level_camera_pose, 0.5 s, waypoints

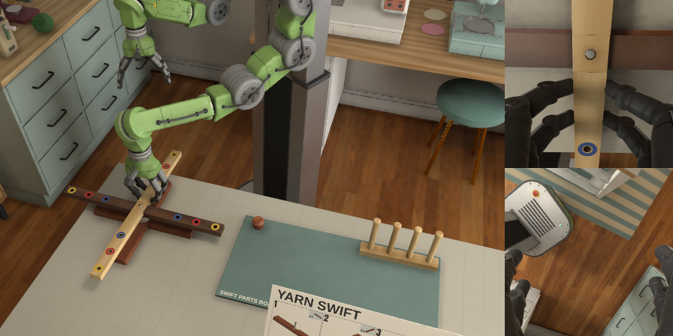R -345 926 1312, -1 100 -6, -99 -2 -17, 126, tips 18 -74 147, 18 74 147, -18 74 147, -18 -74 147. L -304 1074 971, -1 100 -2, -95 0 31, 23, tips 19 20 146, 18 -20 146, -18 -20 146, -18 20 146. Base. Camera 1991, -1 71 71, 100 1 0
R414731578499600494401498483126t500500500i500500500m500500500r500500500 L424769493499600498405500531023t500500500i500500500m500500500r500500500 B500500500

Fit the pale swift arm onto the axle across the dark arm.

L423769492500600499405500531009t500476489i500535482m500533482r500465481
